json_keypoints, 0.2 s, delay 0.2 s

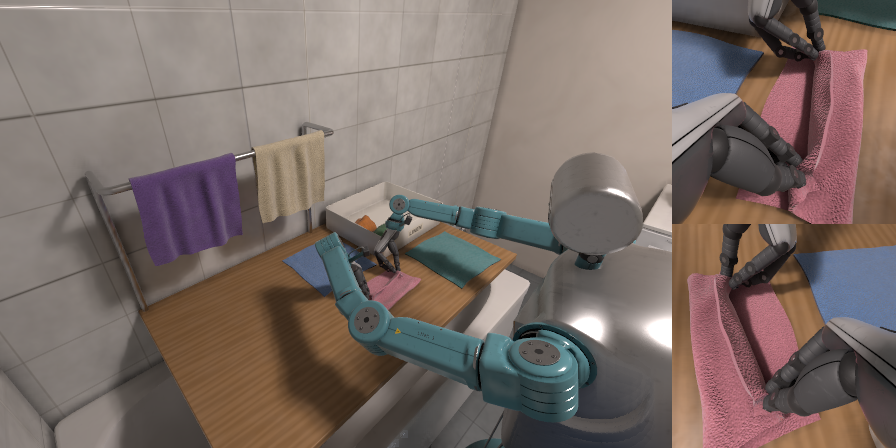R 603 -78 40, -58 3 -81, 59 71 -40, 0, tips 14 35 126, 20 48 125, 5 51 125. L 589 85 40, -58 -3 -81, -58 71 39, 0, tips 15 -34 126, 21 -51 126, 4 -48 126. Base. Camera 99 693 762, 61 -60 -51, -71 -71 -1
{"right": {"points": [673.0, -80.8, 137.4, 597.6, -84.8, 43.6, 609.3, -70.7, 35.7], "thumb": [13.9, 35.0, 126.4], "index": [20.4, 48.4, 124.9], "middle": [4.8, 50.8, 125.0]}, "left": {"points": [658.4, 87.9, 137.4, 582.7, 92.1, 43.8, 594.6, 77.6, 35.8], "thumb": [14.6, -34.3, 125.9], "index": [20.9, -50.9, 125.8], "middle": [4.2, -48.4, 125.9]}, "base": [0.0, 0.0, 0.000]}

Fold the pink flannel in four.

{"right": {"points": [673.0, -81.3, 141.0, 599.4, -85.3, 45.7, 611.3, -71.2, 38.1], "thumb": [16.0, 49.4, 122.4], "index": [20.6, 45.3, 123.5], "middle": [4.3, 50.4, 124.3]}, "left": {"points": [658.4, 88.0, 140.7, 584.7, 92.2, 45.5, 596.5, 78.0, 37.9], "thumb": [15.7, -47.4, 121.9], "index": [20.5, -45.9, 123.9], "middle": [4.4, -46.6, 124.3]}, "base": [0.1, 0.2, 0.000]}
